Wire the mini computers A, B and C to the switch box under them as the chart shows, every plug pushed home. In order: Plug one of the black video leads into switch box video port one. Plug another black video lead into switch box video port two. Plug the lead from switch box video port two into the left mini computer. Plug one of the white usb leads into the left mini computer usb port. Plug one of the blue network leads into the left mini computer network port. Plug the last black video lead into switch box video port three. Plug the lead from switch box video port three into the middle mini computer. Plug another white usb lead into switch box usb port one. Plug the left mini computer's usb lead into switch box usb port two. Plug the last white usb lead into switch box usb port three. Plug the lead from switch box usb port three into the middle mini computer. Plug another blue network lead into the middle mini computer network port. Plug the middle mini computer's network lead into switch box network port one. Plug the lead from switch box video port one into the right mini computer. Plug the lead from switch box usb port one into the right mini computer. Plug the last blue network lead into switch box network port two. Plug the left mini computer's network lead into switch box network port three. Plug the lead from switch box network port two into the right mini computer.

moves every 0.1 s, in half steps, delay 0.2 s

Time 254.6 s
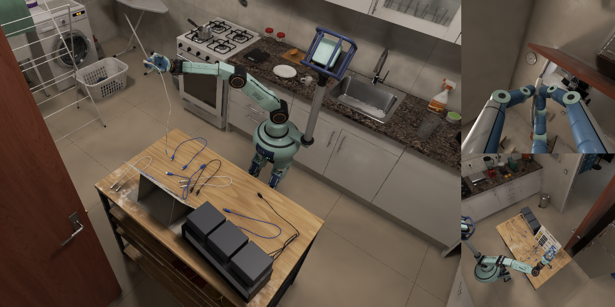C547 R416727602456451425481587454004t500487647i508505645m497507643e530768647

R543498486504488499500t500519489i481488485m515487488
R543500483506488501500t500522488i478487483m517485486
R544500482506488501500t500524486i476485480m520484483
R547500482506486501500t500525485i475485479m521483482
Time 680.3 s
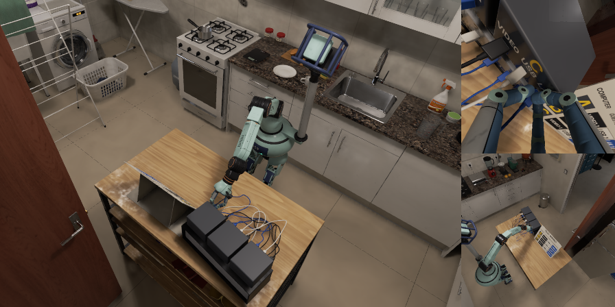C547 R501860488454576454413470538008t500484646i497498636m486508646e560775590

R509496511i503502501
R513498515m501499500
R516502515i501500500
R517504514
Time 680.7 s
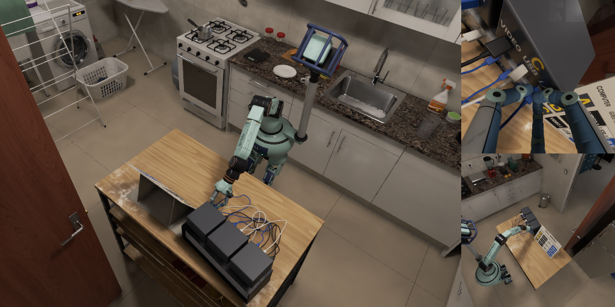C547 R502860489453576454413470538009t500482646i500500637m484509646e560774591

R515504511
R508504509i503502501
Rt500499501i509506506m499501501
R500500500i512507508
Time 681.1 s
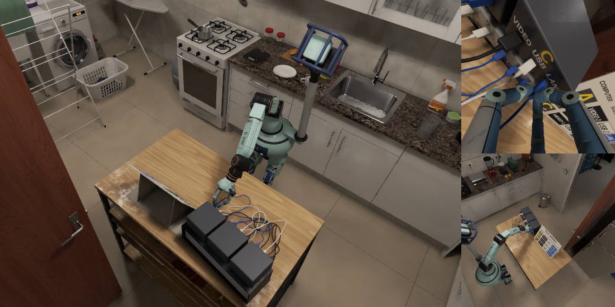C547 R506860492453576454413469538008t500482646i501500637m485508646e562771593

Ri511507507m499502501
Rt500505500i503502504m504498500
R501502502m504498500
Rt500505500m504498500
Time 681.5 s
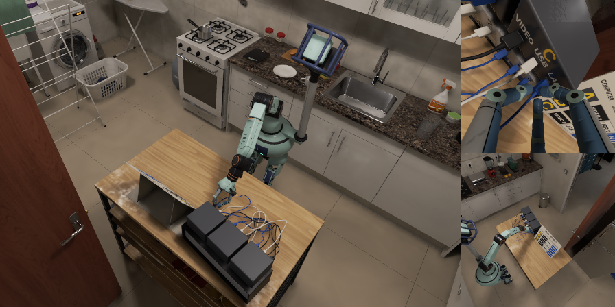C547 R506860493453576454413469538018t500481647i512507644m484509646e562771593

R501502502t500503498i497498498m504498498
R501504502t500509496i490494495m511494494
R503502500t500503499i497499499m503498499
Rt500505498i494497497m506496497
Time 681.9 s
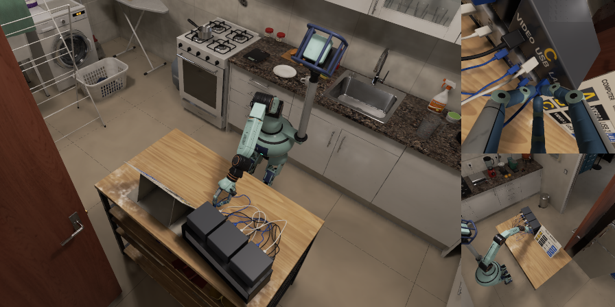C547 R506861493453576455413469538012t500487647i512507646m488507646e562771593

R500500500t500507497i491495495m509494495
Rt500506497i493496496m508495495
R497500497t500503499i497498499m504497498
R493500492t500500501i500500501m502499499
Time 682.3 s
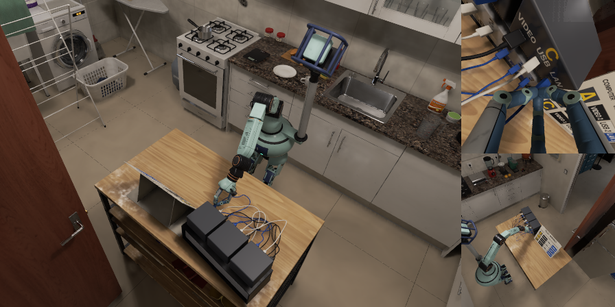C547 R507861493453576455413469538000t500492644i506504644m493504644e562771593

R489502491t500499501i501500501m501500500
R488504489
R487506488i501500500m502501500
R485506486m501501500
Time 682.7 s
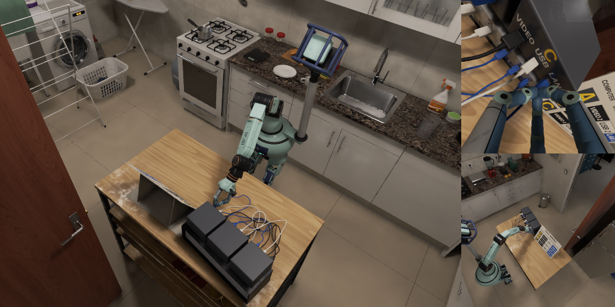C547 R506861493453576455413469538002t500491645i507504645m491503645e562771592

Rt500500501i502501501m501502501
hold
hold
R485506489t500499501i501501501m501502501
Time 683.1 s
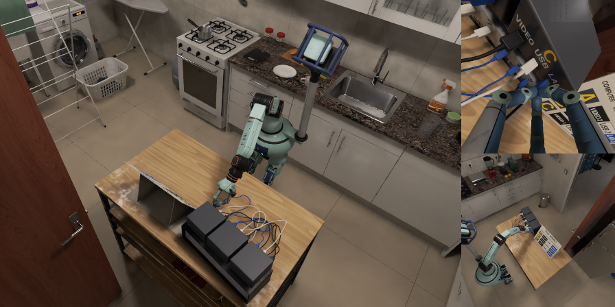C547 R506861492454576455413470538004t500490645i508505645m490503645e561772592

R484506490i501501501m500502501
hold
R484506490i501501500
hold
R484508490m500503500
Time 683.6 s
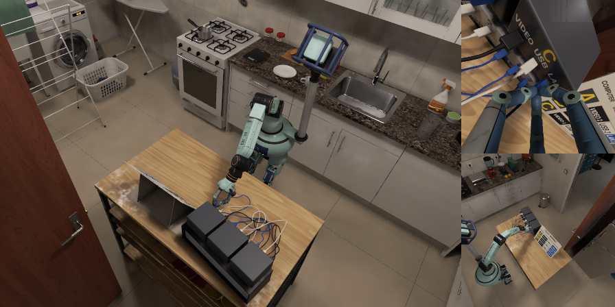C547 R506861492454576455412470538006t500489646i509505646m490503646e561772592

hold
hold
R492508497i499499500m502500500
R498506501t500502500i498499499m503499499
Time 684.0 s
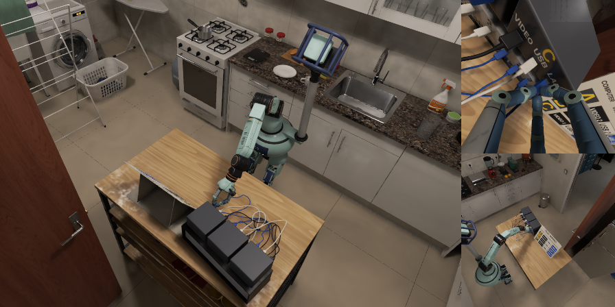C547 R506861493454576454412470538008t500488646i510506646m489505646e561772592

R501506502t500503499i498498499
R503506503t500502499i499499499
R503504503m501500500
Rt500499500i501501500m499500500
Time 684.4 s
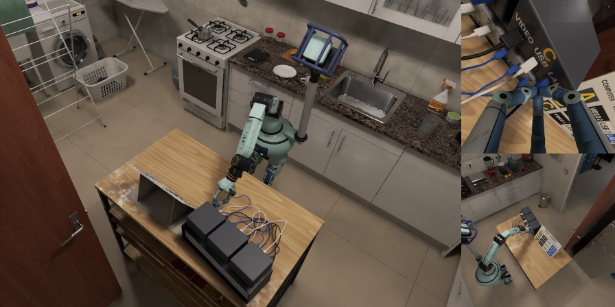C547 R506861493454576454413470538005t500490646i509505645m491505646e562771593

Rt500499501i501501501
Ri501501501
Rt500493501i505503501m495503501
Rt500491501i505503501
Rt500491502
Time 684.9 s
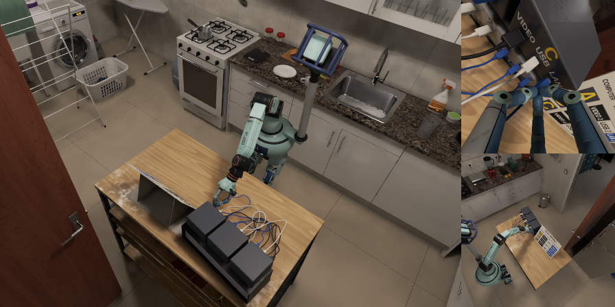C547 R506861493453576454413469538005t500491645i509505646m491505646e562771593

Rt500495501
Rt500501500
hold
R501500502
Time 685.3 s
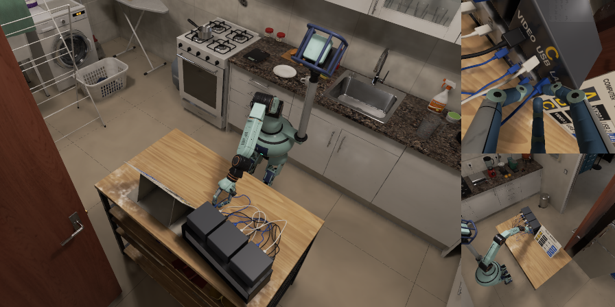C547 R506861493453576455413469538018t500481647i514508647m486508647e562771593

R503498503
R505498503
hold
hold
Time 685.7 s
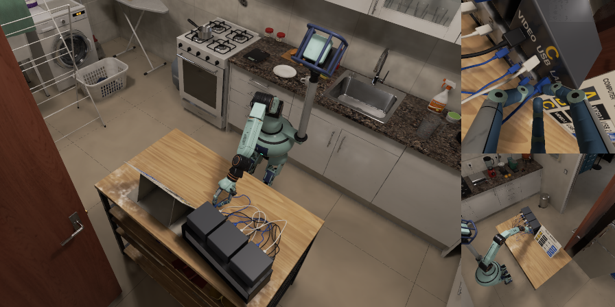C547 R507861494453576454413469538017t500483647i514508647m486508647e562770593

hold
Rt500502499i497498499m503498499
Rt500510495i487493493m512493493
Rt500503499i496497498m504498498
Rt500509496i489493493m511494493
Rt500498503i504503504m496503504
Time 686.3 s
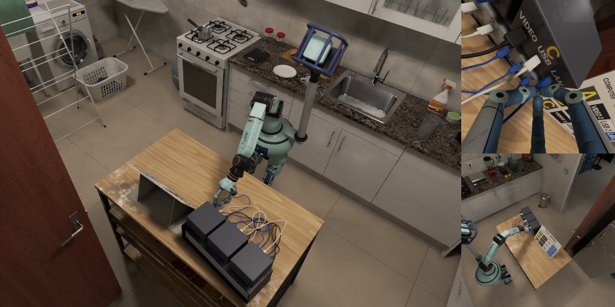C547 R507861494453576455413469538003t500489644i507504643m492504643e562770593

Rt500502499i496498498m504498498
Rt500496502i505503503m495503503
Rt500497502i504502502m497502502
hold
hold
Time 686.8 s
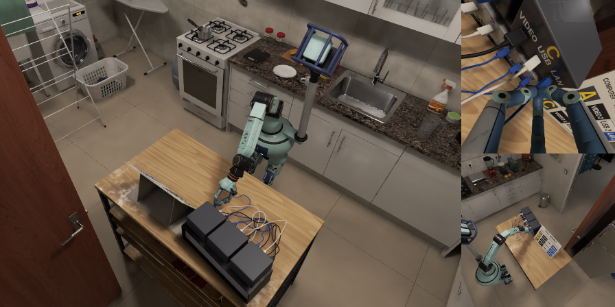C547 R507861494453576455413469538002t500490644i507504644m493504644e562770593

hold
R499502498
R497502497
hold
hold
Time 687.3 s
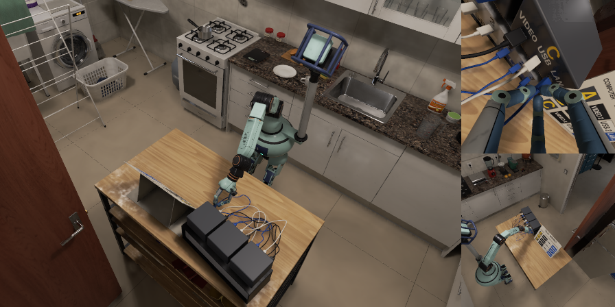C547 R507861494453576455413469538010t500487647i511506646m489506646e562770593

hold
R497500497
R493500495
R493502495
R495502497
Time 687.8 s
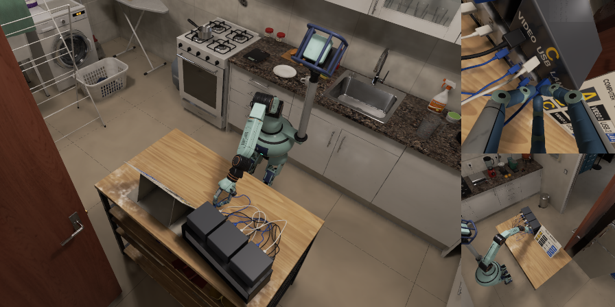C547 R506861493453576455413469538010t500487647i511506646m489506646e562771593

R496502495
R495504494m499501501
Rt500501500
hold
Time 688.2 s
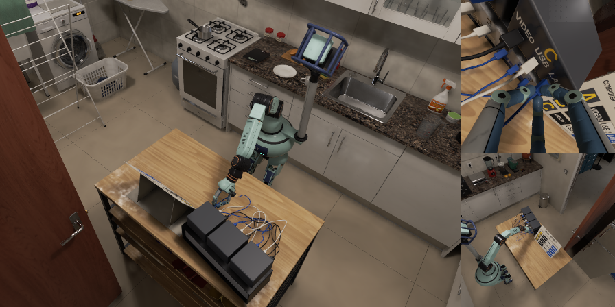C547 R506861493453576455413469538010t500486647i511506646m489506646e562772592

R495502497
Rm501501500
Rt500502499
R493502498
R492502497
R490502495
R489502494m502500499
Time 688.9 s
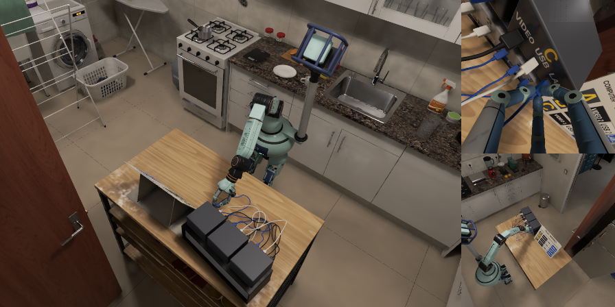C547 R506862492454576455413469538011t500486647i511506646m488507647e561772592

R487502490t500503499
R487504490
R489504494t500505499m504499499
Rt500506498
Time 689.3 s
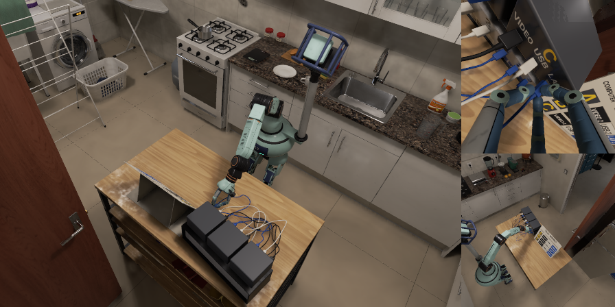C547 R505862492454576455413470538013t500485647i511506646m487508647e561773592

Rm504497499
Rt500506497m504496498
Rt500500498i505504501m499499498
R496500498t500499498i507505501m497500498
R496496498t500499498m496500498
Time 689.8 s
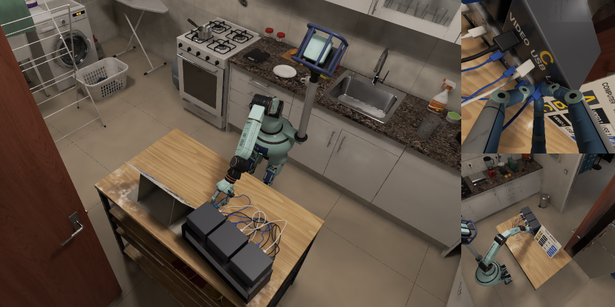C547 R504862491453576454413470538013t500485648i512506646m488509648e561773591

R499496498t500499498i503502500
R500496500t500499499i504502501m498501501
R505498503498500504500
R509498508495500507500t500499500i505503501
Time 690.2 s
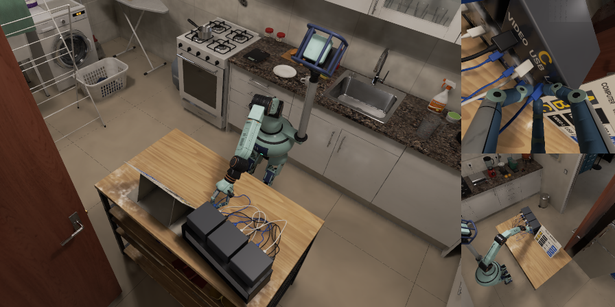C547 R504861491453576455413469538019t500482646i514508646m484509645e561773591

R512500511492502509500t500499501i503501500
R512502511489500512500i500499500
R511504509489500512500i499499500
R511502506489500512500t500500501
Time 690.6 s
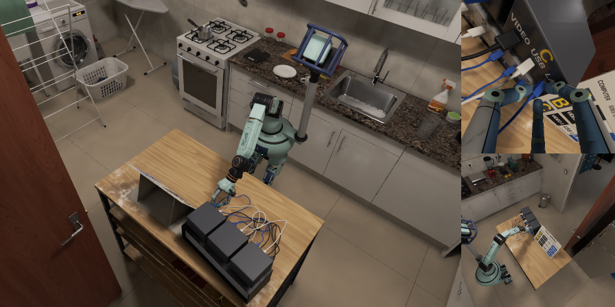C547 R505861492449572452415467540024t500481645i519511647m483510647e562771593

R508502506488500513500i499500500
R507504505488500513500
R503504503486500515500
R501504502485500516500
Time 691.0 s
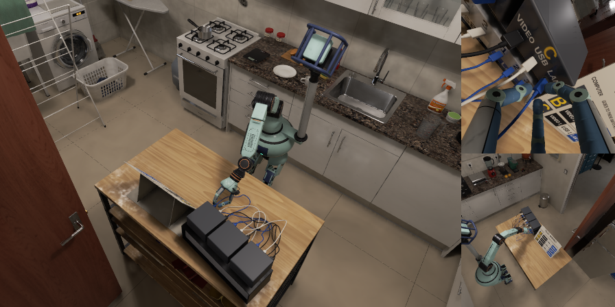C547 R507861494443562446418462543024t500480647i518510647m483510647e564769594

R501502502483500517500
R503502500485500516500
R503502500489500509500
hold
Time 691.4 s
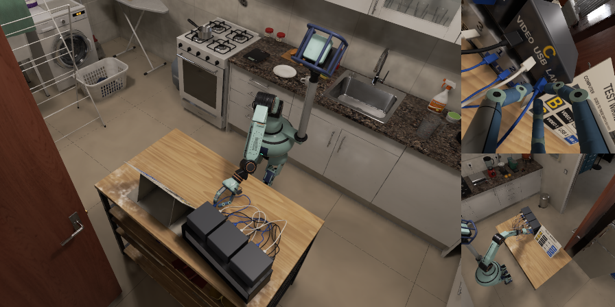C547 R507861494438551440422458547023t500481647i517510647m483510647e565770592

R500500500
hold
Rt500506500i496497500m504498500
R499500498
R497500497t500506500i495497500m505497500
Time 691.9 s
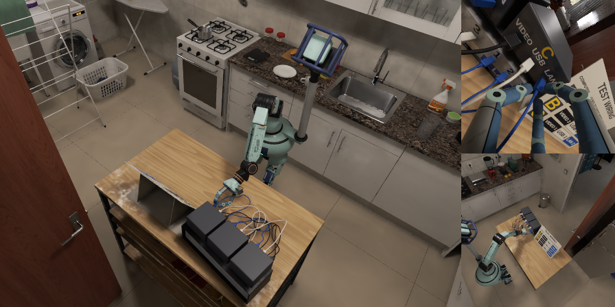C547 R507861494435543437424457549023t500481647i517510647m483510647e565771592

R497500497t500503498i496498498m504498498
R499502498t500509496i489494494m511494494
Rt500503499i496498498m504498498
R500502500t500506498i493496497m507495497
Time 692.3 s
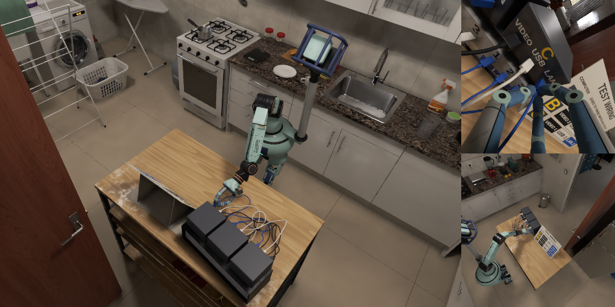C547 R507861494435543437424457549011t500488646i512507646m488507646e565771591

Rt500510495i489494494m512492493
Ri491495494m511492493
Rt500507497i495497497m508494495
Rt500505498i498499499m505496497
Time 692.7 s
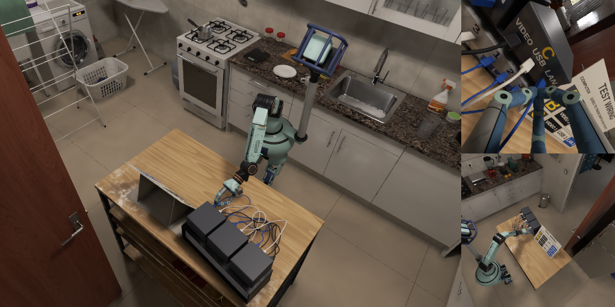C547 R507861494435543437424457549000t500491645i505503643m492506645e565771591

Rt500503498i500500501m503497498
Rt500502499i501501501m502498499
Rt500501500i502501501m500498500
R497500497t500501500i503502501m500499500
R495500494t500501500i503502501m499499500
R493502492t500500501i502501501
R493502492
R491502489t500499500i501501501m500500501
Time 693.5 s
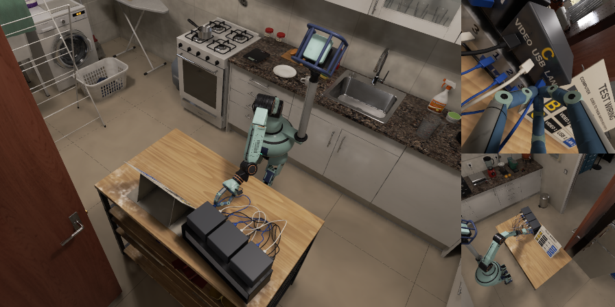C547 R507861493435543437424457549005t500490646i509505645m490506645e565772591

R490504488
hold
R489502491
R491502492t500500501i499499500m503498499
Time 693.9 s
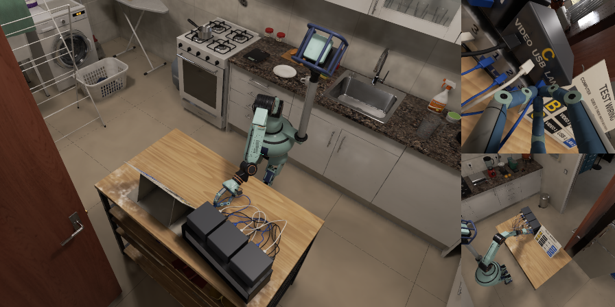C547 R506861493435543438424457549007t500490646i510506646m488507646e564772591

Rt500501500
Rt500503499i496497498m506496497
R496502498t500504499i495497497m508494496
R498502504i495497497
R501504504t500505498i496498497m509493495
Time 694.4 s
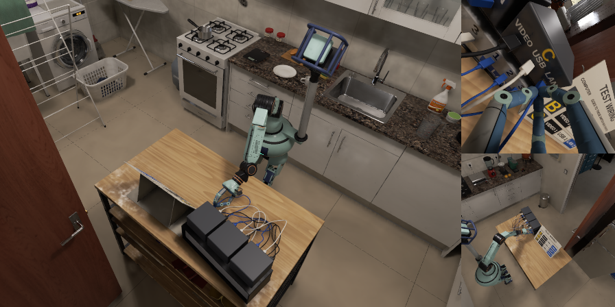C547 R506861493435543437424457549005t500491645i507504645m489508647e564772590

Rt500506497i495497497m510493494
R501502502m509493495
Rt500504498i498499499m506495497
hold
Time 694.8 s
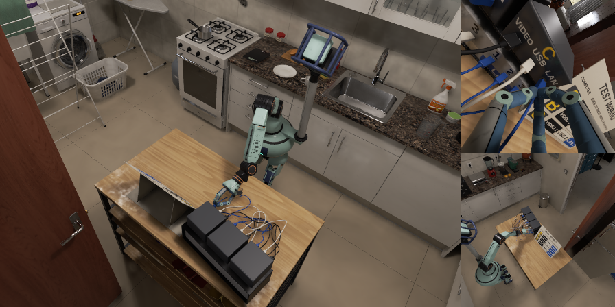C547 R507862493435543437424457549002t500491646i505503644m491507646e564772591

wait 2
R496502498
R493500495
R491500492
R488502489
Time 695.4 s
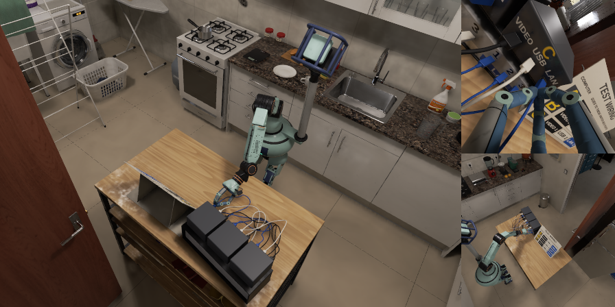C547 R507862493435543437424457549002t500491646i505504644m491507646e564772591

R487502488
R484502485
R483502483
R480502483
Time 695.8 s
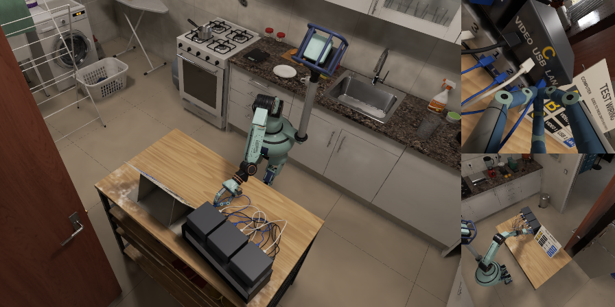C547 R506862493435544438424457549002t500491646i505504644m490506646e564772591

hold
hold
R487502488
R492500494
R495500497
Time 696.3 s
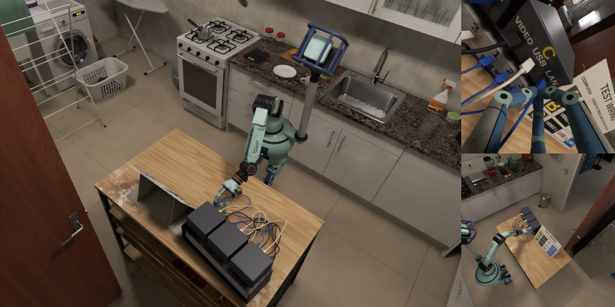C547 R506862493435544438424457549003t500491646i505504644m490506646e564773590

R494500500
R493500501
R493500501
R493500501
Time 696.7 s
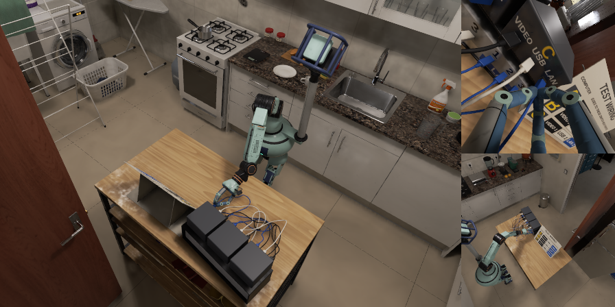C547 R506861493435543437424457549002t500491646i505504644m490506646e564772591

hold
hold
R492500497
R489500494
R486498493
